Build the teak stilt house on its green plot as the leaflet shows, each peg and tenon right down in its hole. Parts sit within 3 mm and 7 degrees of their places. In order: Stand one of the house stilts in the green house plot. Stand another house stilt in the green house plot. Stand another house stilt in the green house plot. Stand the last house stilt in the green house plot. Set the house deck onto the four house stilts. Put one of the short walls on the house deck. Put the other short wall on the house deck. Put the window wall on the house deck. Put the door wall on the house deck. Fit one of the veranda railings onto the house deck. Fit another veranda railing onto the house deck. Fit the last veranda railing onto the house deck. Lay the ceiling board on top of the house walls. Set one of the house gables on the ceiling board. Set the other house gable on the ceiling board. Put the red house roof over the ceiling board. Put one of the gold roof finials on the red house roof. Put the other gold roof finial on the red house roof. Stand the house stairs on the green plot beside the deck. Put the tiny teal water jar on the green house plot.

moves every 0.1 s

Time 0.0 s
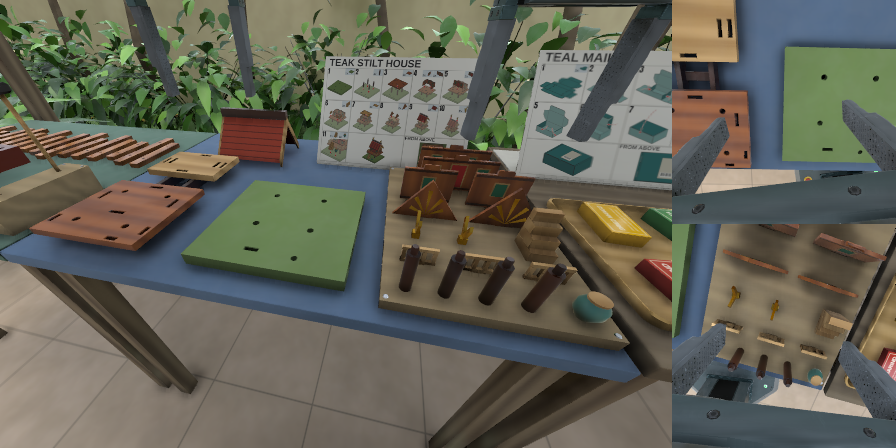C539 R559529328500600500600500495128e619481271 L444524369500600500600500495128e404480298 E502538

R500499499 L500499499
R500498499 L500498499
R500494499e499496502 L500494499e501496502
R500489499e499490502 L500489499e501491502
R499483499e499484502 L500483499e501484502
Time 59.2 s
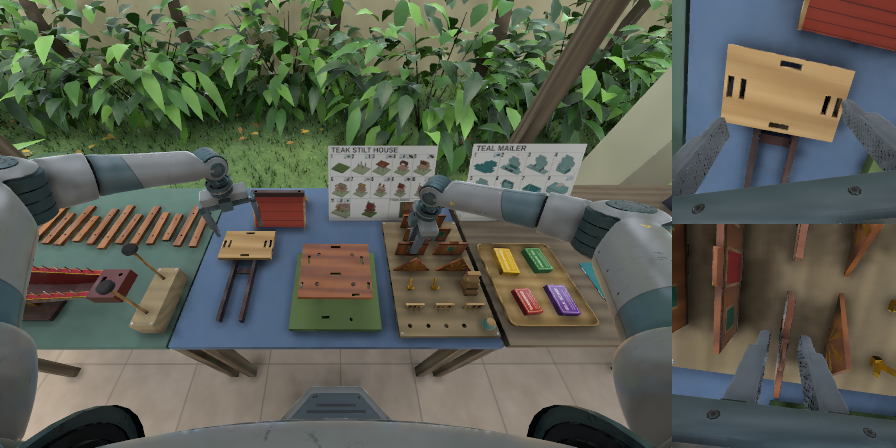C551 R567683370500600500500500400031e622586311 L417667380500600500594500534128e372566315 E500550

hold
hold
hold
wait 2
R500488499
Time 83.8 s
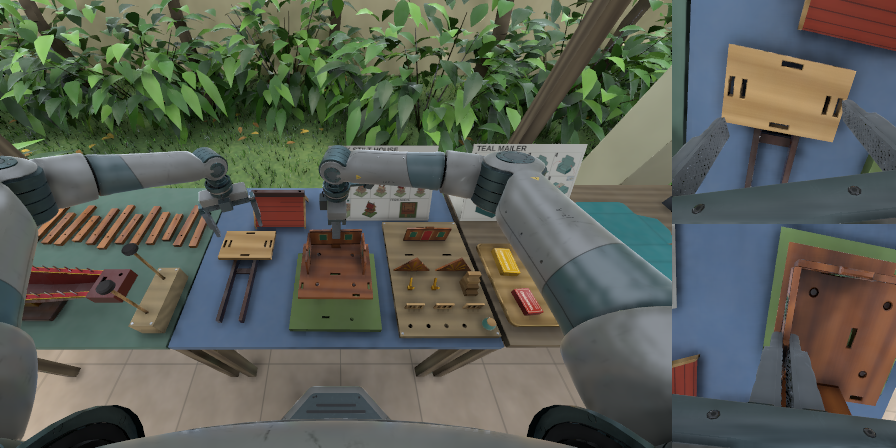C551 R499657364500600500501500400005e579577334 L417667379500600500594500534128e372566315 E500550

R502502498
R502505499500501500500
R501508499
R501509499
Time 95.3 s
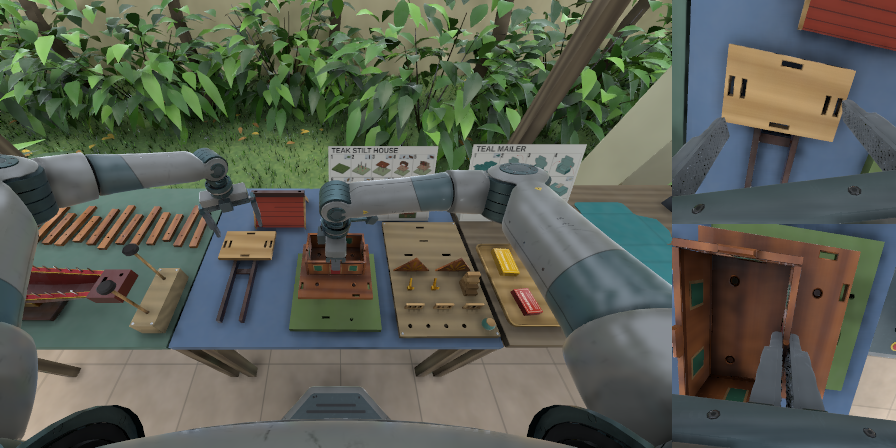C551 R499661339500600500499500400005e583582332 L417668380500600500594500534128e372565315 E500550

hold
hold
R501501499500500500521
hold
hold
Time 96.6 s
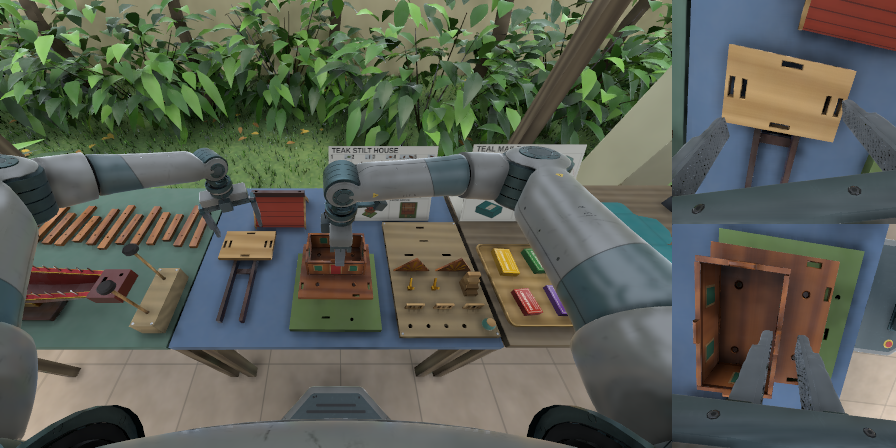C551 R503647336500600500499500400026e587574333 L417668379500600500594500534128e372565315 E500550

R545503471500499500500
R552516469
R554524469
R554529472499500500503
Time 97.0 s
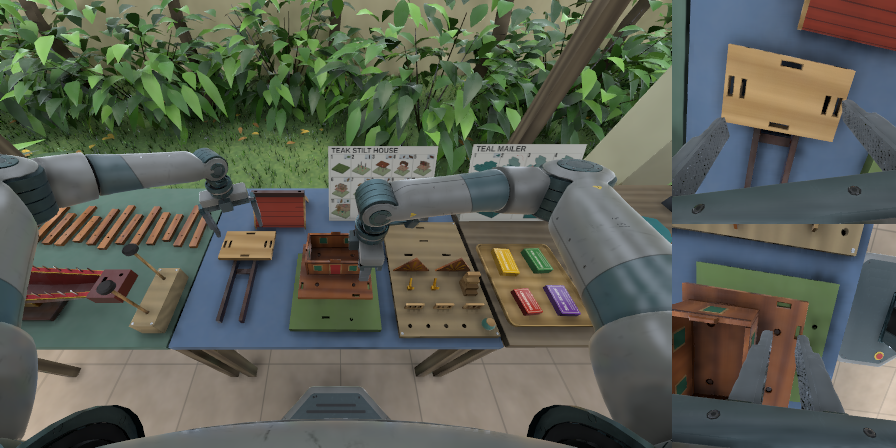C551 R519652327500600500499500400028e602576327 L417667379500600500594500534128e372565315 E500550

R554531476e550512470
R555533481
R556533486
R557535490500500499503
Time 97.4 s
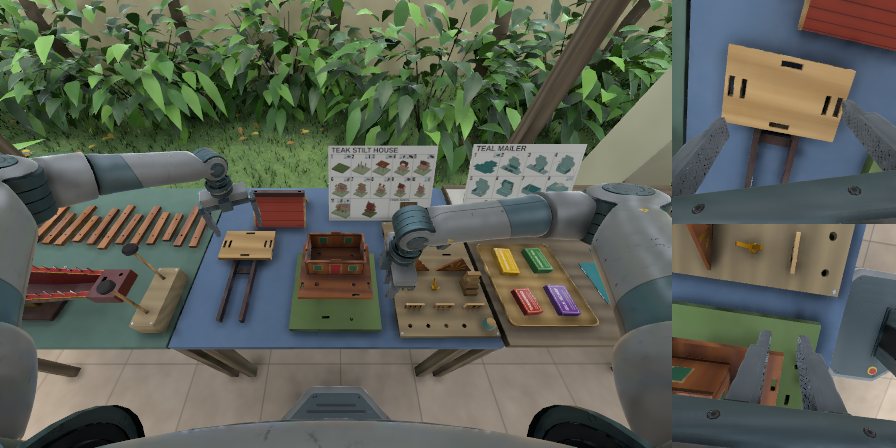C551 R538663321499600500499500400032e619580315 L416667380500600500594500534128e372565315 E500550

R556536494
R553539497
R548540500
R538539500e521507475
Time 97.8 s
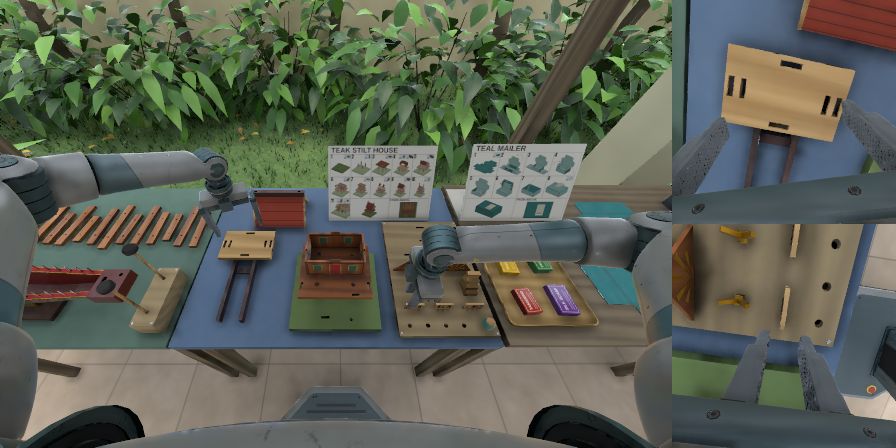C551 R555676320500600500499500400032e633584302 L416667380500600500594500534128e372565315 E500550

R526533501
R514523500
R506512500
hold
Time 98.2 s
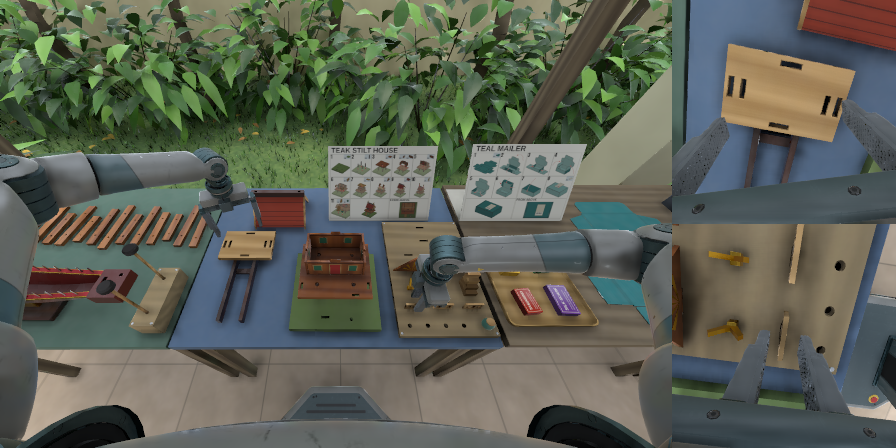C551 R560684320500600500499500400032e636586298 L416667380500600500594500534128e372565315 E500550

hold
hold
R500508499
R500517499
R500523499501499500500
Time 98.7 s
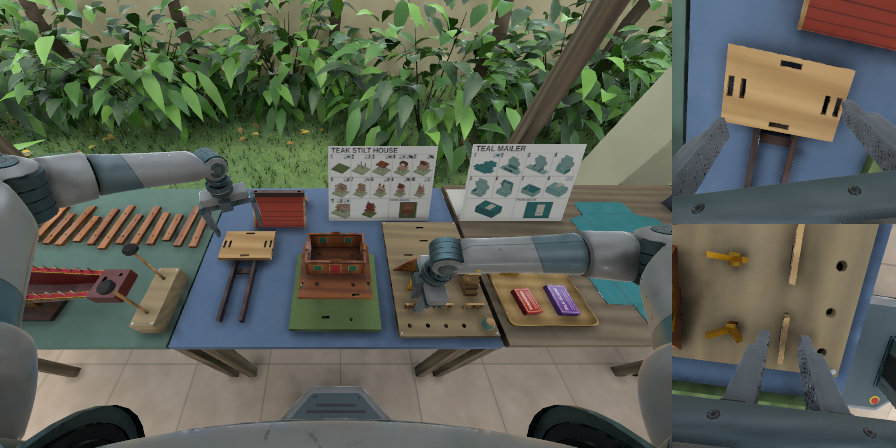C551 R560686320500600500499500400032e636587298 L416667380500600500594500534128e372565315 E500550

R500522499
R499514499
R500507499
hold
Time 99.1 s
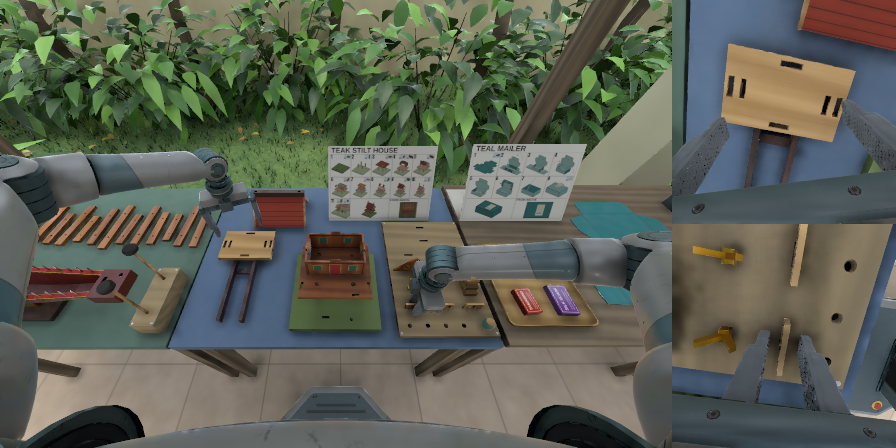C551 R560693320500600501500501400032e634591297 L416667380500600500594500534128e372565315 E500550

R500499499500500500468
R500499499
hold
hold
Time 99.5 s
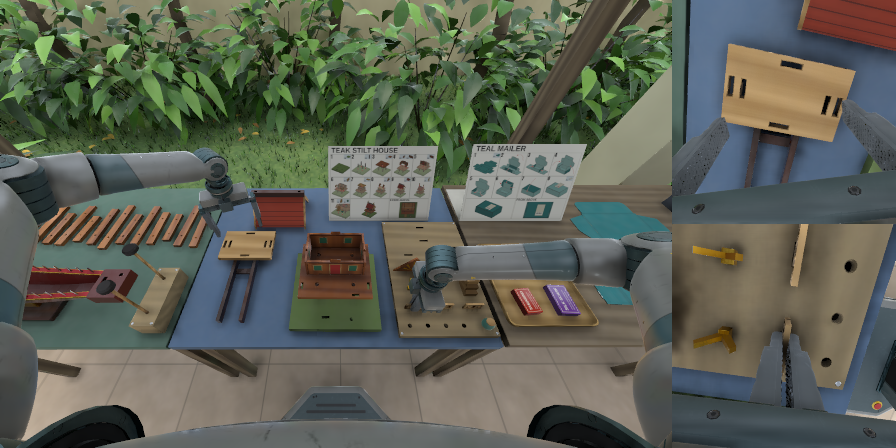C551 R560693320500600501500501400005e634591297 L416667380500600500594500534128e372565315 E500550

hold
hold
R500489499
R499477499
R497462499500496500500e504479506
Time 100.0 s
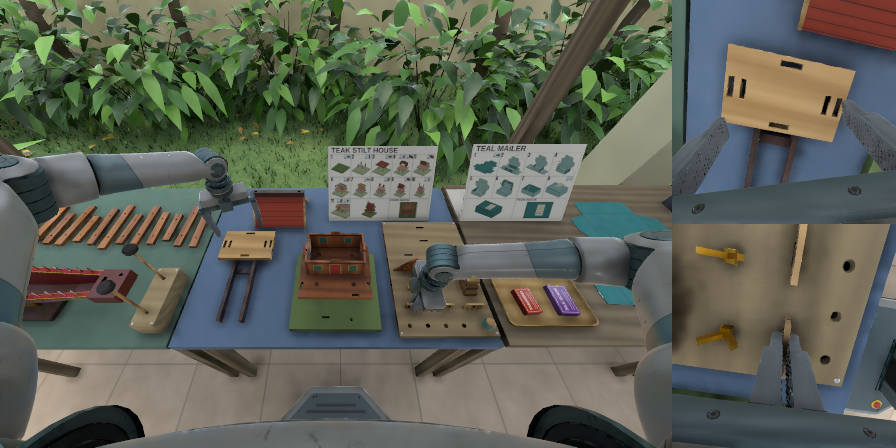C551 R560690320500600501500501400005e635589297 L416667380500600500594500534128e372565315 E500550

R492454498500491500500e502475510
R483452496500484500500e495475517
R475454495500479500500
R465461493499476500500
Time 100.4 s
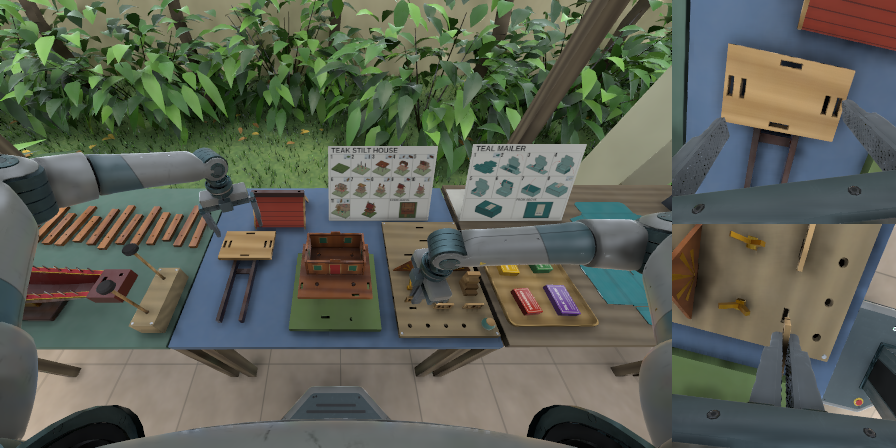C551 R555675320500600501516501401005e635581302 L416667380500600500594500534128e372565316 E500550

R459467493499475500500
R453475492499475500500
R450480493500475499500
R448485494500475500500e450497538
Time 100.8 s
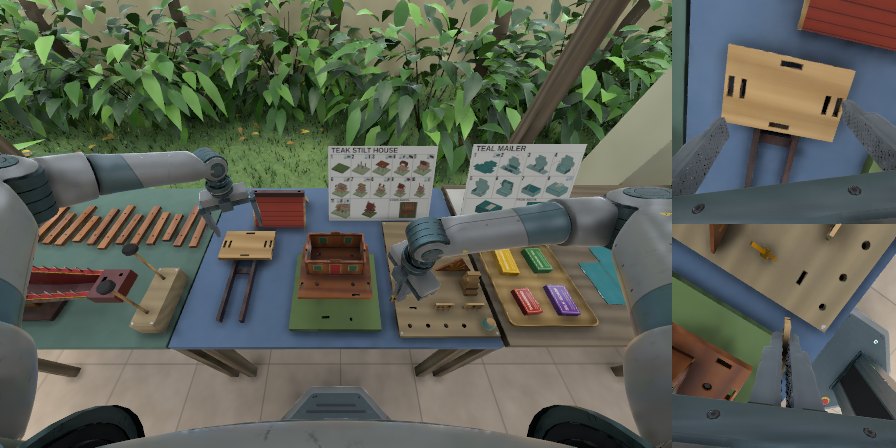C551 R541665317500600500544500410005e623579313 L416667380500600500594500534128e372565315 E500550

R447488496500475500500e447497536
R447490498500475500500e446497533
R446491500500475500500e445497530
R446492502500475501500e444494527
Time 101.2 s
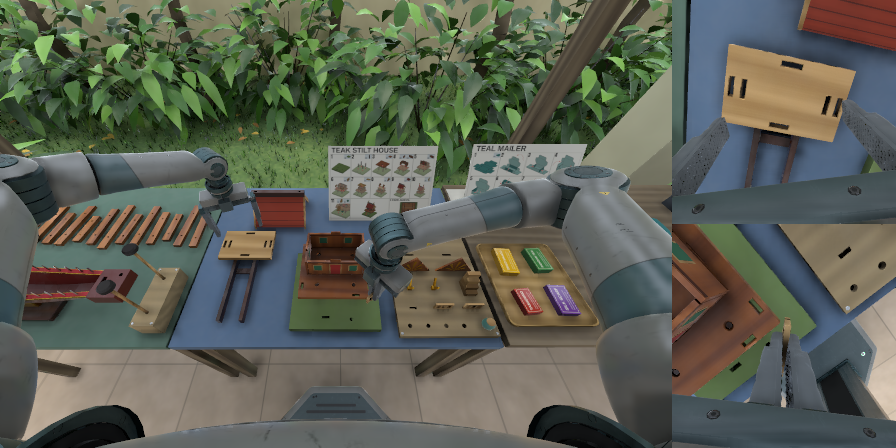C551 R525662317501600500565500424005e605578325 L416667380500600500594500534128e372565315 E500550

R447491505500475501500
R447491507500475501500
R448492509500476501500
R448492511500476500500
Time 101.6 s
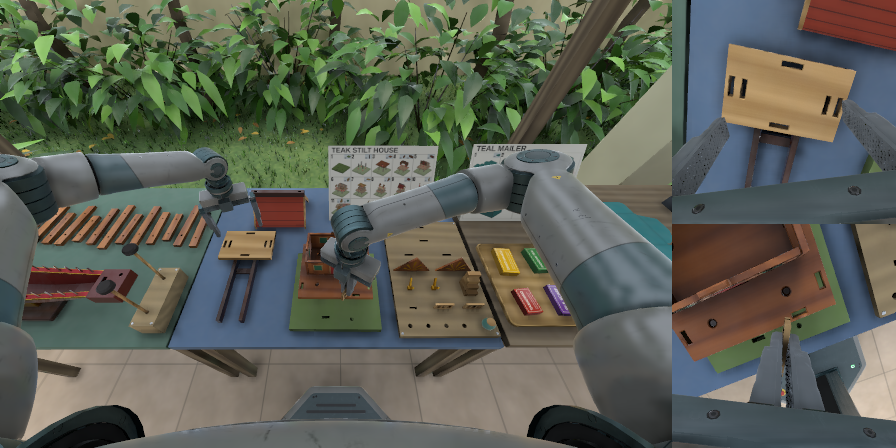C551 R504659319500600500587500450005e586575333 L417667379500600500594500534128e372565315 E500550

R449493512501475500500
R449496514501475501500
R450499515501475501500
R453506516500476501500
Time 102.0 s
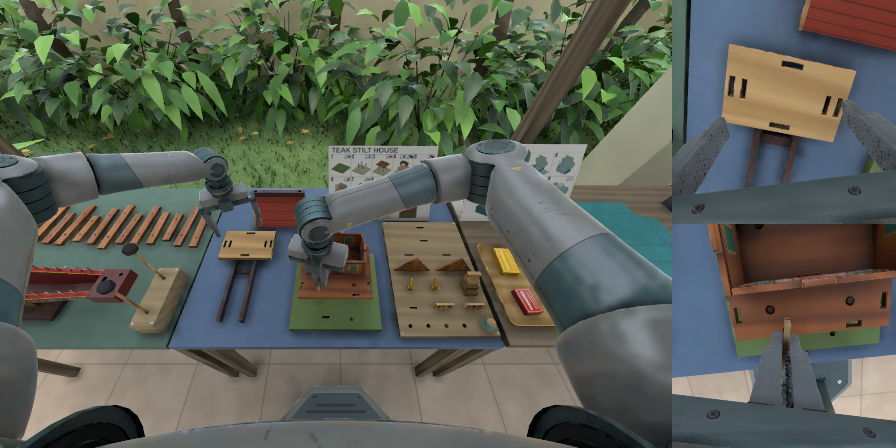C551 R489657324500600500596500474005e569573336 L417667379500600500594500534128e372565315 E500550

R457513514500478501500
R468519511500484500500
R480521507501491500500
R491516503
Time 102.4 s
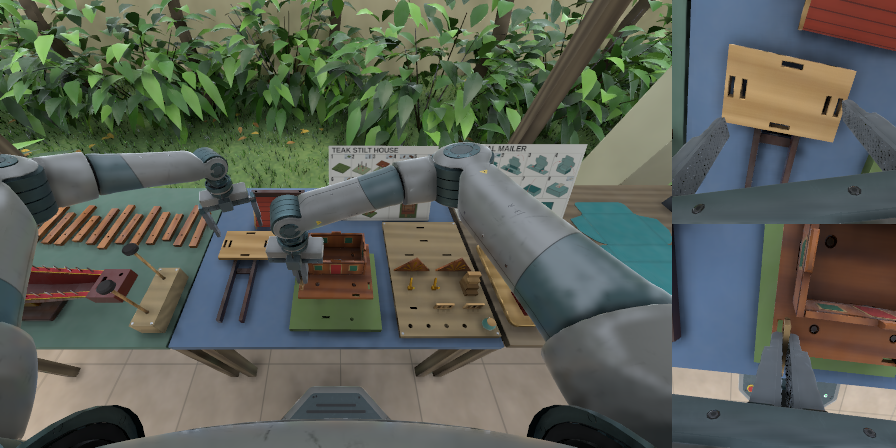C551 R475662329501600499600499497005e557575336 L417667379500600500594500534128e372565315 E500550

hold
hold
hold
hold
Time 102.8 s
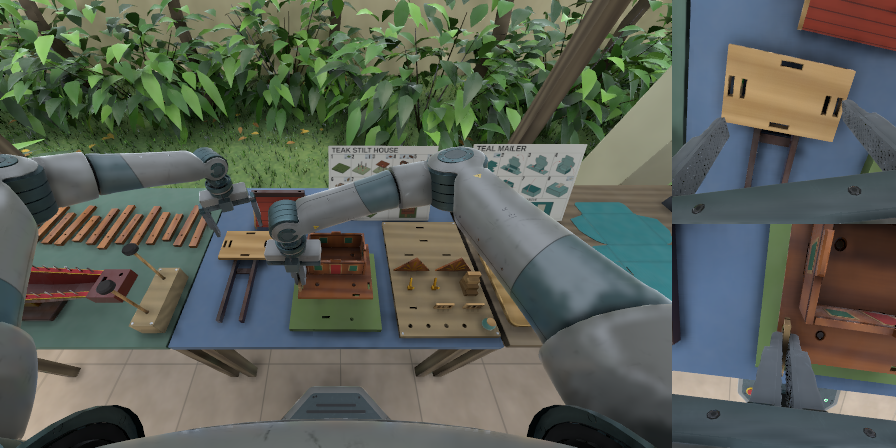C551 R474665329500600500600500499005e556577336 L417667379500600500594500534128e372565315 E500550

hold
hold
hold
R502499499
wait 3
R501502500500499501500
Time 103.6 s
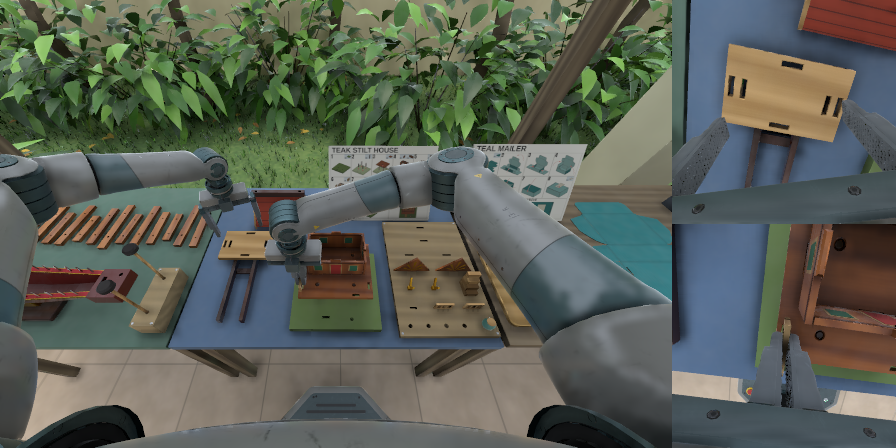C551 R474666329500600500600500499005e556577336 L417667379500600500594500534128e372565315 E500550

R501505501
R502509501
R502510500
R501511499
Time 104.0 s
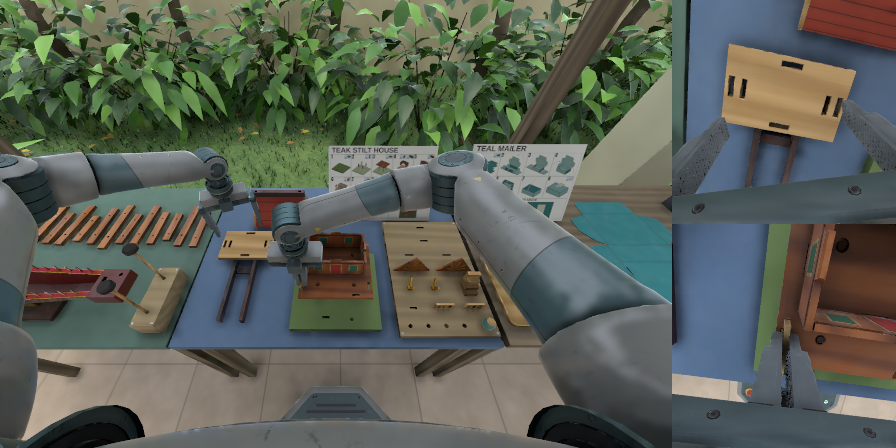C551 R474669330499600500600501499005e556578336 L417667379500600500594500534128e372565315 E500550

R500510499
R501507499
R501503499
hold
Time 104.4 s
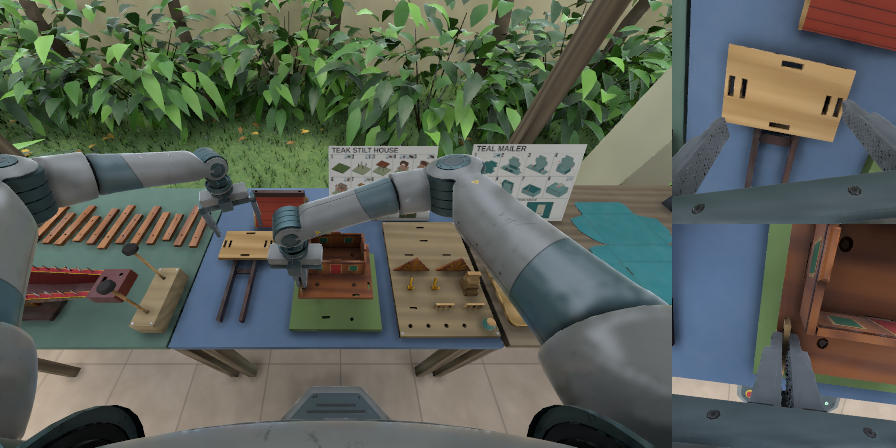C551 R474671330499600500600501499005e556580335 L417667380500600500594500534128e372565315 E500550

hold
hold
hold
hold
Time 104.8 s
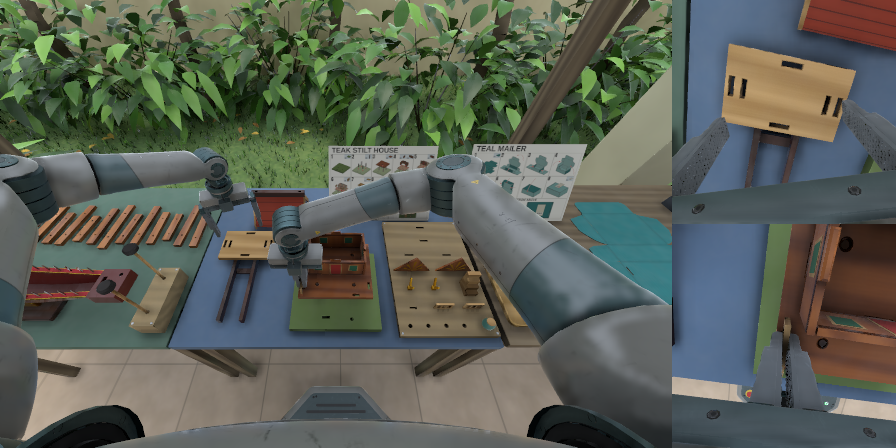C551 R474671330499600500600501499005e556580335 L417667380500600500594500534128e372565315 E500550

hold
hold
R501501499500500500521
hold
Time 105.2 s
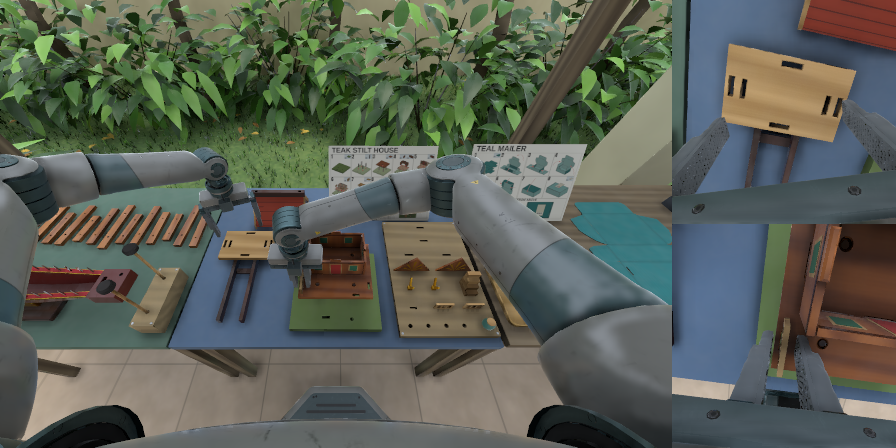C551 R474671330500600500600500499026e556580335 L417667380500600500594500534128e372565315 E500550

R501499499
R501489499
R501476499
R505465498501501500500
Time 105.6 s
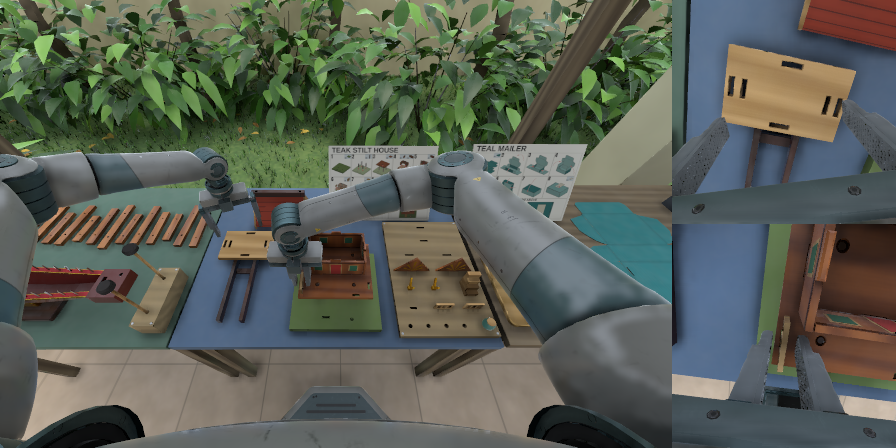C551 R474667330500600500600500499026e556579336 L417667379500600500594500534128e372565315 E500550

R512460498500503500500
R526466497500508500500
R539476496500515500500
R550489495500520500500
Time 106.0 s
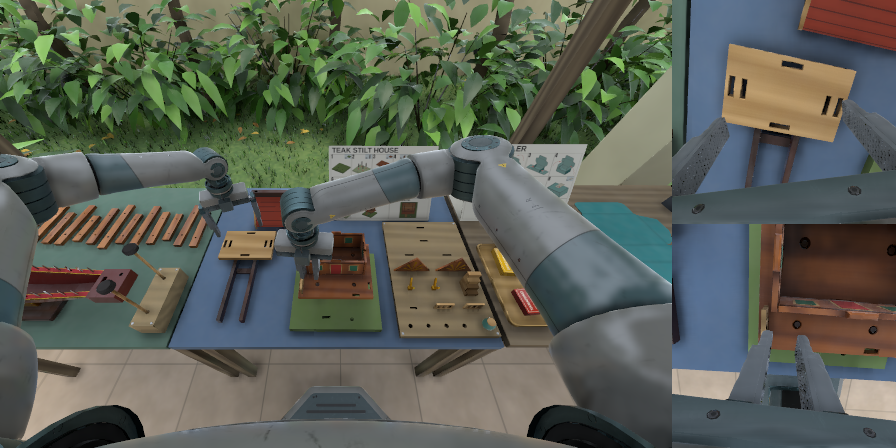C551 R483656329499600501599501488026e564571337 L417667379500600500594500534128e373565315 E500550

R556498494500523500500
R558505494499523500500
R559509493499524500500
R558511494499524500500
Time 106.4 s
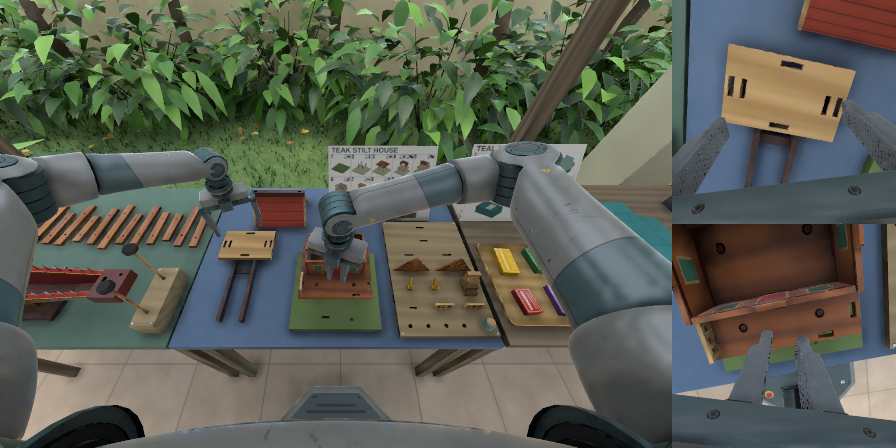C551 R499658328499600500594501465026e583573334 L417667379500600500594500534128e372565315 E500550

R558512494500524499500e556507482
R558512494500524499500e554504480
R558513493500523499503
R558513494500524500500
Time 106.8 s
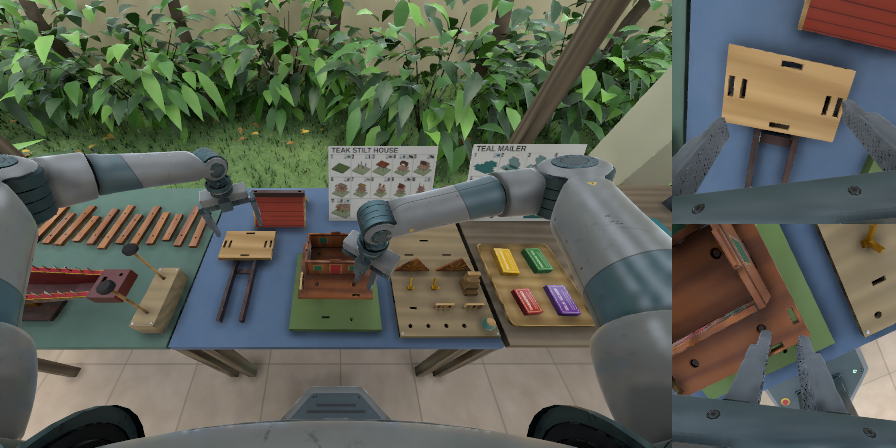C551 R521663326500600500578501437029e602575327 L417667379500600500594500534128e372565315 E500550

R558513494500524500500
R558512494500524500500
R557512494500523500500
R557512494500524500500
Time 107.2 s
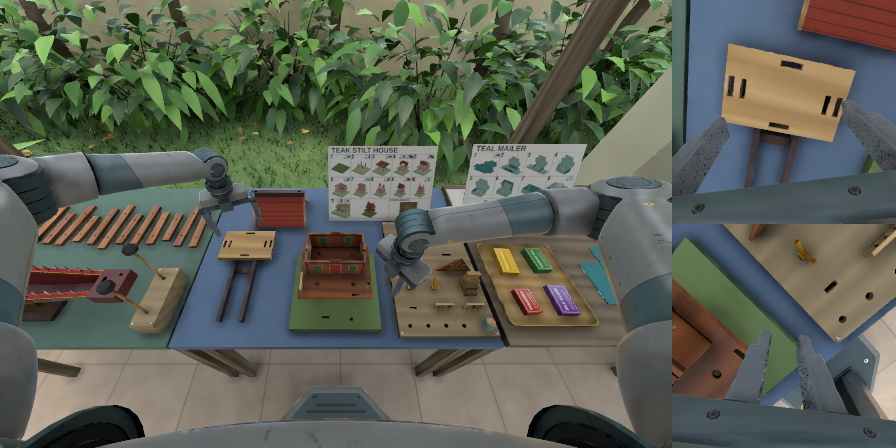C551 R540667324499600501557501418029e620577316 L416667380500600500594500534128e372565315 E500550

R557512494500524499503e546499462
R558512494499524499500
R557513495500524500500
R557515495500524500500
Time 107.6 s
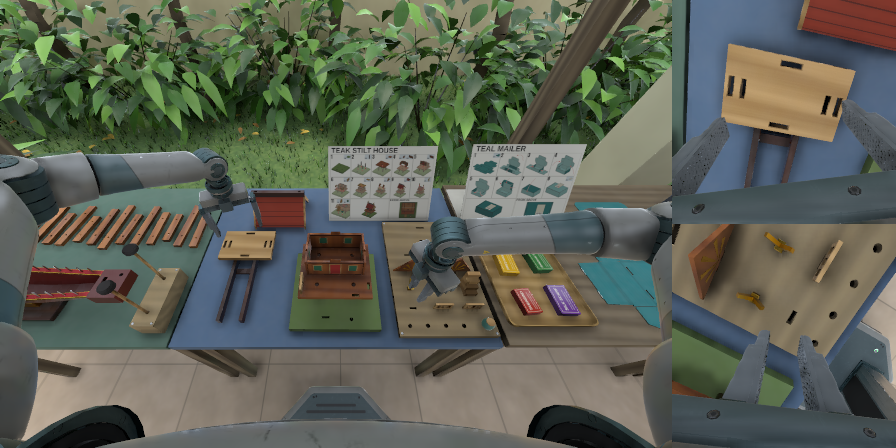C551 R560672322500600500532500405032e636577302 L416667380500600500594500534128e372565315 E500550

R556516495500524500500
R554519494500523499500
R551522495500521499500
R540524495500516500500e516500475
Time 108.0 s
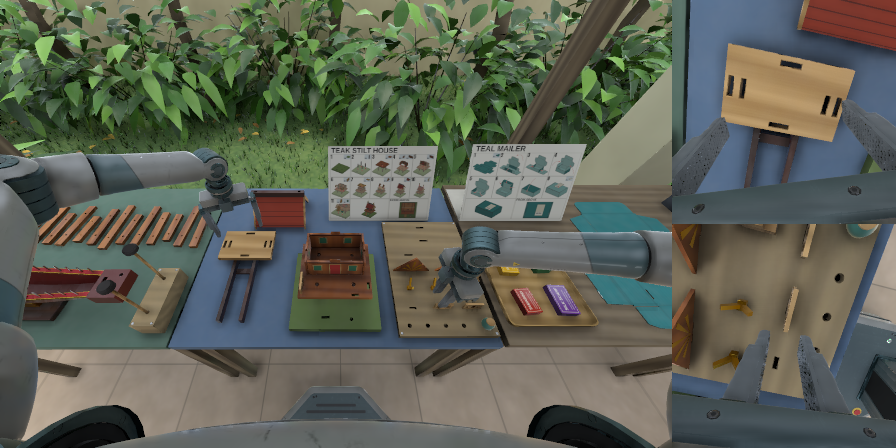C551 R578679321500600500506500400032e647577287 L416667380500600500594500534128e372565316 E500550

R528523497500510500500
R515517498
R507509499
R502503499
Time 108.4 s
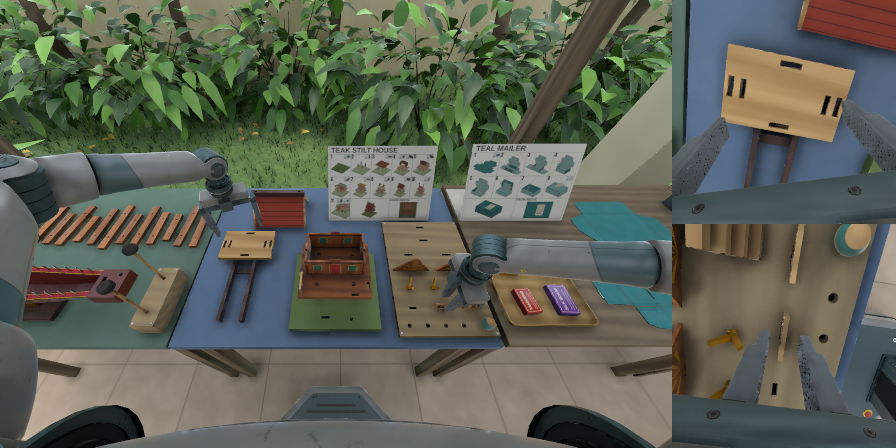C551 R583684320500600500500500400032e649577283 L416667380500600500594500534128e372565315 E500550

hold
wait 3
R499499499
R498499499
hold
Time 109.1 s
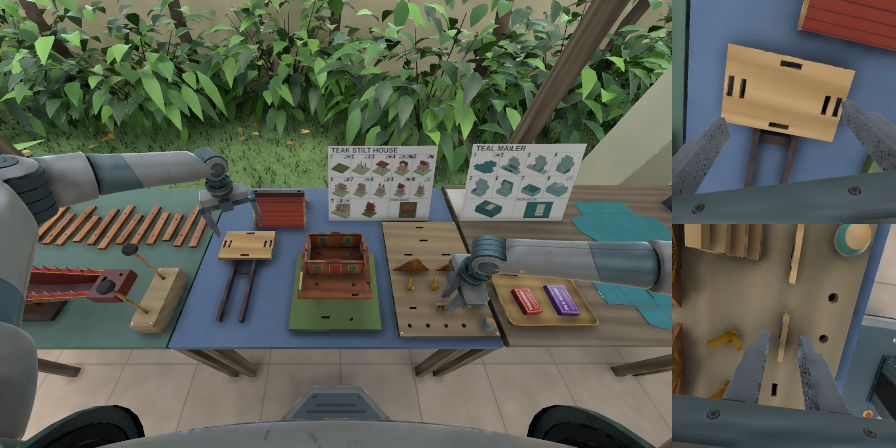C551 R583684320500600500500500400032e649578283 L416667380500600500594500534128e372565315 E500550

hold
R499499499
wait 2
R500508499
R500517499
